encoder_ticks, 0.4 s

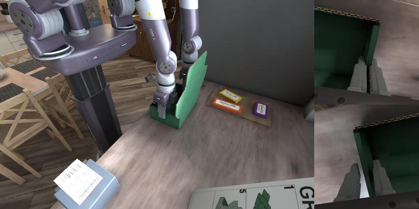R joints -21 58 3 101 -4 19 26, 441 -48 67, -1 -3 -100, 1 100 -3, 27. L joints -3 53 12 101 -5 15 8, 445 172 63, -1 2 -100, 0 100 2, 9. Torso joints 953. Base. Camera 652 -429 497, -41 63 -66, 85 53 -2
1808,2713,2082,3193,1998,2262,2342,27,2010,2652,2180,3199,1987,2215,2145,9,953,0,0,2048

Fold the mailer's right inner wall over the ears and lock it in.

1759,2734,2077,3151,1801,2349,2571,27,2005,2654,2182,3195,1951,2220,2186,0,953,0,0,2048
